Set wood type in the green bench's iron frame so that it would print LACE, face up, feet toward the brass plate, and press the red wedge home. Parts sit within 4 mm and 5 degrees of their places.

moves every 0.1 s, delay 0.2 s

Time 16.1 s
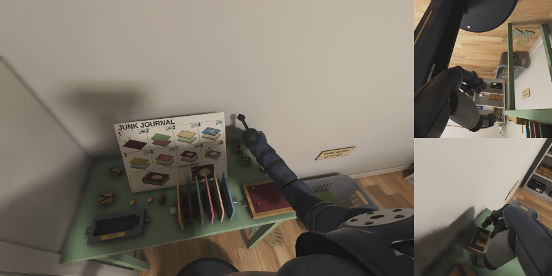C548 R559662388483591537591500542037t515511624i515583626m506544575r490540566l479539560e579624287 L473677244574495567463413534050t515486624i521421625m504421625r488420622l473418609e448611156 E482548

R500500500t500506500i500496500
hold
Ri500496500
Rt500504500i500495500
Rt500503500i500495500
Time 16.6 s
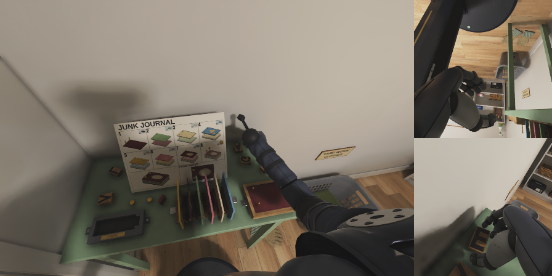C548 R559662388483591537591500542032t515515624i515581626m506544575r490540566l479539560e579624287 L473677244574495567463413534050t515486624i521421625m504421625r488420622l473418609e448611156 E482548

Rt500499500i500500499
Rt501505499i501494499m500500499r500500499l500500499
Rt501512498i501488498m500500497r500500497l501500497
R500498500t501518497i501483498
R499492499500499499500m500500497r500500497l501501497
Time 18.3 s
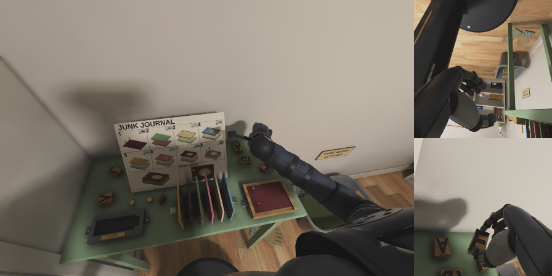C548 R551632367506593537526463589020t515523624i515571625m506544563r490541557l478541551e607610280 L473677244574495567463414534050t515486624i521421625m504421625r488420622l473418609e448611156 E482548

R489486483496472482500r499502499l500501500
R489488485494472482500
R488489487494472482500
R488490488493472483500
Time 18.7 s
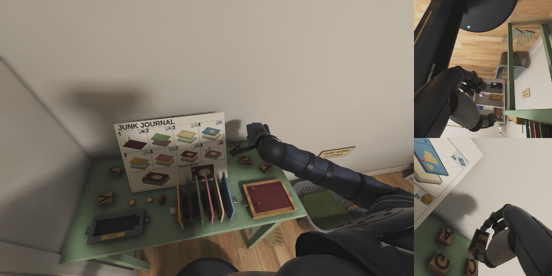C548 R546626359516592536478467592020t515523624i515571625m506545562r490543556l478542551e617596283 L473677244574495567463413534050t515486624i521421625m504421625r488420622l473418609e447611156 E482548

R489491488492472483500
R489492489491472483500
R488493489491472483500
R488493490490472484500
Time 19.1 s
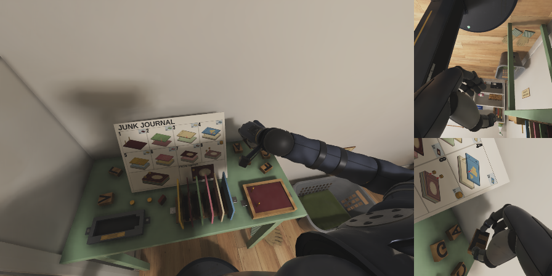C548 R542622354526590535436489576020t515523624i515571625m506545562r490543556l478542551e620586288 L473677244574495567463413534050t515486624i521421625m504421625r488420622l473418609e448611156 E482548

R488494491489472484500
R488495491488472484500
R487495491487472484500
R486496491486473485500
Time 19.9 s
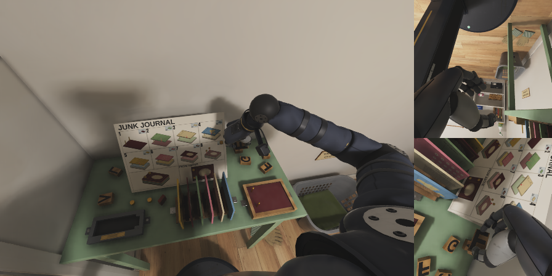C548 R532618345540587529409541502020t515523624i515571625m506545562r490543556l478542551e605585307 L473677244574495567463414534050t515486624i521421625m504421625r488420622l473418609e448611156 E482548

R489500493488484492500
R490501495490487494500
R491501496492490496500
hold
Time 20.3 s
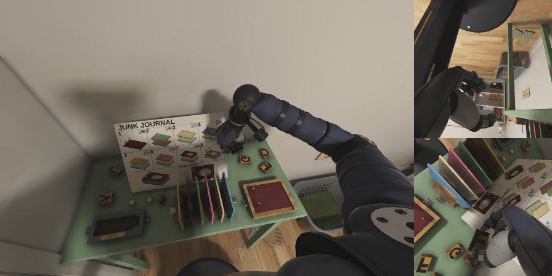C548 R527618343543587525417549472020t515523624i515571625m506545562r490543556l478542551e595586314 L473677244574495567463414534050t515486624i521421625m504421625r488420622l473418609e448611156 E482548

R499500499499499499500
hold
hold
R504504501497502502500
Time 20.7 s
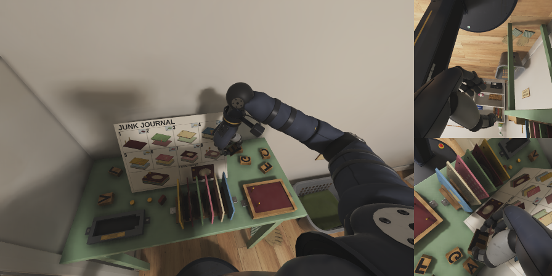C548 R526618342544587524420550467020t515523624i515571625m506545562r490543556l478542551e593587316 L473677244574495567463414534050t515486624i521421625m504421625r488420622l473418609e448611156 E482548

R510508503494505504500
R516513504491507505500
R520519504489509506500
R522524505488510508500
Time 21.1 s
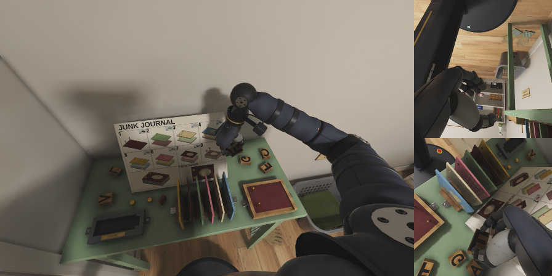C548 R530622342541590514416543468020t515523624i515571625m506545562r490543556l478542551e597587313 L473677244574495567463414534050t515486624i521421625m504421625r488420622l473418609e448611156 E482548

R523527506487511509500
R523529506486512510500
R522531506486513510500
R519531507486513510500
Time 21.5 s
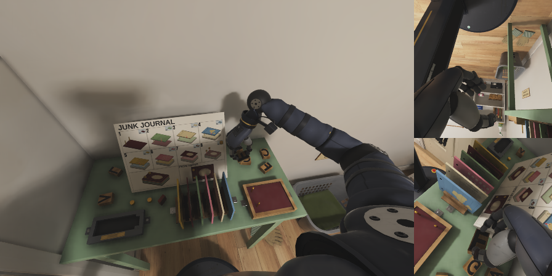C548 R538633344529595490407526475020t515523624i515571625m506545562r490543556l478542551e604590306 L473677244574495567463414534050t515486624i521421625m504421625r488420622l473418609e448611156 E482548

R516530508486513510500
R513529508488512510500
R510527507489511509500
R508526505491509506500
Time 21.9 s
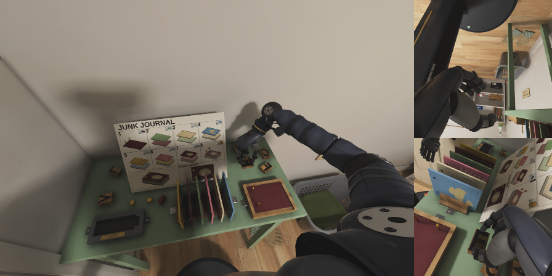C548 R545646346511594466401508490020t515523624i515571625m506545562r490543556l478542551e605594302 L473677244574495567463413534050t515486624i521421625m504421625r488420622l473418609e448611156 E482548

R506524505493507504500
R503521504495504503500
R501518502497502502500
R500514500499501501500
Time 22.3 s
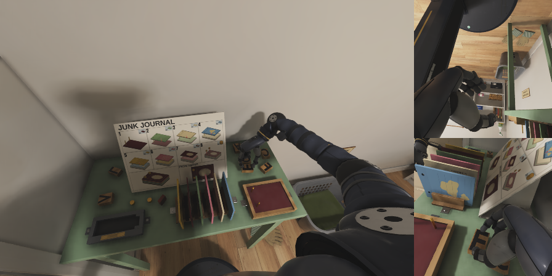C548 R547656348499589455400500501020t515523624i515571625m506545562r490543556l478542551e601599302 L473677244574495567463413534050t515486624i521421625m504421625r488420622l473418609e448611156 E482548

R500510500
R501505500
hold
hold
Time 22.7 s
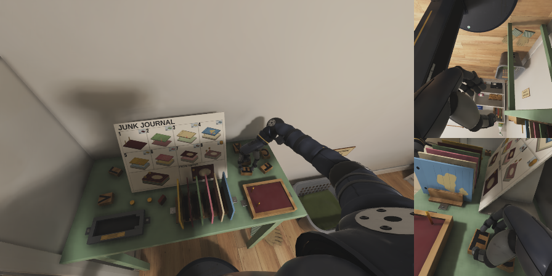C548 R547661348498589454400498502020t516523624i515571625m506545562r490543556l478542551e599601302 L473677244574495567463413534050t515486624i521421625m504421625r488420622l473418609e448611156 E482548

Rt500511498i501489498m500500501r500500501
Rt500501500i500499500m500499505r500498503l501498503
Rt500490501i500510501m500499509r500498505l501498506
Rt500485500i500514500m500501508r500498508l501498507
Rt499483500i499515500m500500506l500499505
Rt499491500m500500504r500500504l500499503
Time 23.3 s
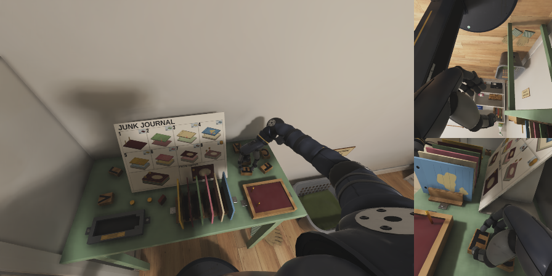C548 R547661348498589454400499502025t516519624i515576626m506544569r490541560l479540555e599601302 L473677244574495567463413534050t515486624i521421625m504421625r488420622l473418609e448611156 E482548

Rt500497500i500502500r500500502
Rt500501500i500499500
hold
Ri500499500
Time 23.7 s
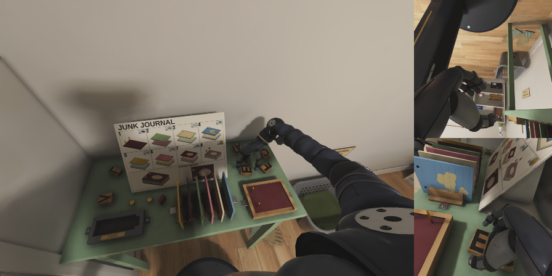C548 R547661348498589454400499502042t515508624i515586625m506544574r490540566l478539559e599601302 L473677244574495567463413534050t515486624i521421625m504421625r488420622l473418609e448611156 E482548

R499501500501500500500
R499503500503500499500
R500504500504500499500
R501503499503501499500
R500502500503501500500
hold
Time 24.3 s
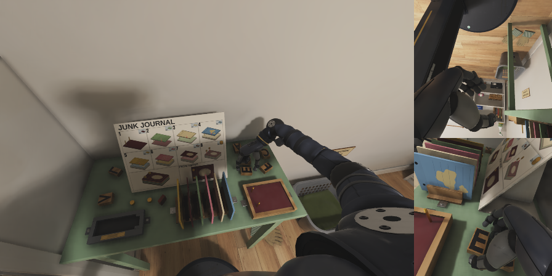C548 R547662348499591458400500502041t515508624i515585625m506544574r490540566l478539559e600601300 L473677244574495567463414534050t515486624i521421625m504421625r488420622l473418609e448611156 E482548

hold
hold
Rt500505500i500495500
hold
Rt500505500
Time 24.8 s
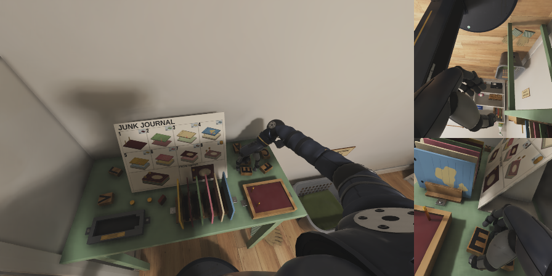C548 R547663348499592460400500502040t515509624i515584625m506544574r490540566l478539559e601601300 L473677244574495567463414534050t515486624i521421625m504421625r488420622l473418609e448611156 E482548

Rt500504500i500495500
Rt500504500i500495500
Ri500495500
Rt500501500i500498500
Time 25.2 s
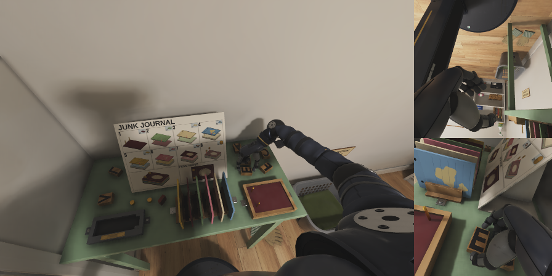C548 R547663348499592460400500502031t515515624i515578626m506544574r490540566l478539559e601601300 L473677244574495567463414534050t515486624i521421625m504421625r488420622l473418609e448611156 E482548

Rt501507499i501493499m500500499r500500499l501500499
Rt501514499i502486498m500500497r500500497l501500497
Rt501517498i502482497
R500496499m500500497r500500497
R500488499500499499500t501518497i502482497m500500497r500500497l501501497
R499479499t501519497m500500497
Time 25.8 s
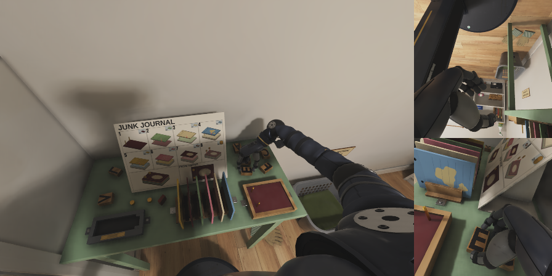C548 R547662348499592460400500502029t515516624i515576625m506544571r490540563l479539557e601601300 L473677244574495567463414534050t515486624i521421625m504421625r488420622l473418609e448611156 E482548

R498470499m500500497r500500497e510487502
R494461497501498499500m500500497r500501497l500500498e512483503
R489452496502497497500
R480449491504496495500i501482496m500500497r500501498l500500498
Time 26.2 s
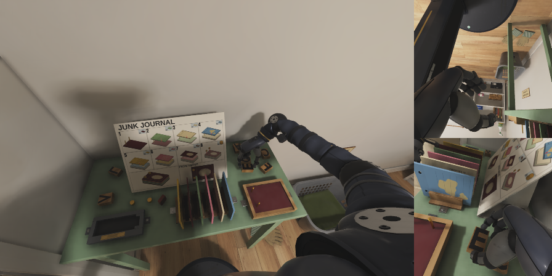C548 R546650347501592461400501500029t515516625i516576626m506544567r490540559l479540554e605595300 L473677244574495567463414534050t515486624i521421625m504421625r488420622l473418609e447611156 E482548

R470451486505494493500
R463459481505491492500m500500497r500501498l500501499
R459469479505488493500
R462478480504486494500
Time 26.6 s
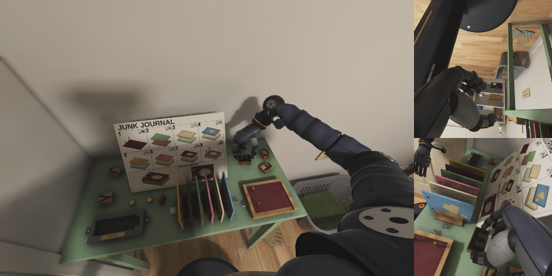C547 R535630342513594468401511492029t515516625i515576625m506544564r490541557l479540552e604590305 L473677244574495567463413534050t515486624i521421625m504421625r488420622l473418609e447611156 E482548

R467485481502485496500t502518497m500501499r499501499l500501499
R472490484500486497500
R477494486499488498500
R485497491499491499500
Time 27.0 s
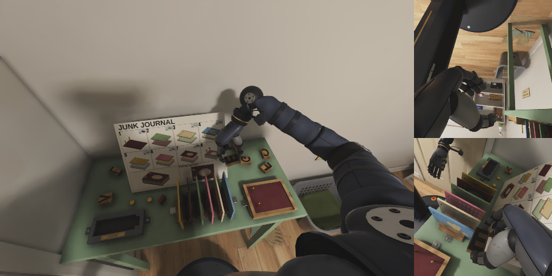C548 R521623334526594476406519472030t515516625i515576625m506545562r490542556l478541551e594591313 L473677244574495567463414534050t515486624i521421625m504421625r488420622l473418609e448611156 E482548

R493499496
hold
hold
B500500501
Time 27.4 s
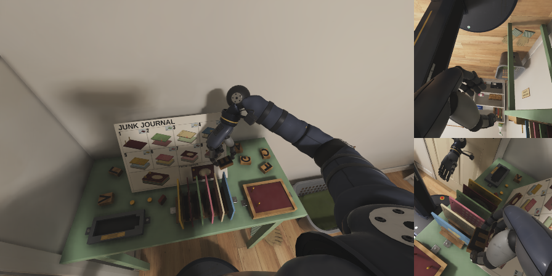C548 R517622332529593477409519464030t516516625i515576625m506545562r490542556l478542551e589592315 L473677244574495567463414534050t515486624i521421625m504421625r488420622l473418609e448611156 E482548

B500500506
B500500516
B500500528
B500500539
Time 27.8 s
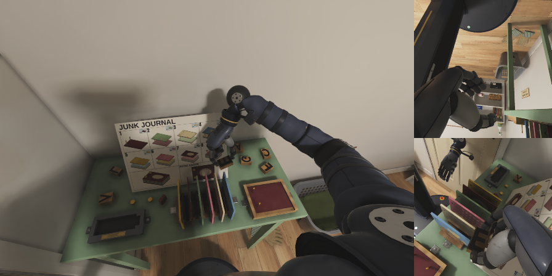C548 R517622332528593477409519464030t516516625i515576625m506545562r490542556l478542551e589592315 L473677244574495567463413534050t515486624i521421625m504421625r488420622l473418609e447611156 E482548

B500500550
R499499500 B500500559
B500500566
R499500500 L499500499500499500500 B500500571
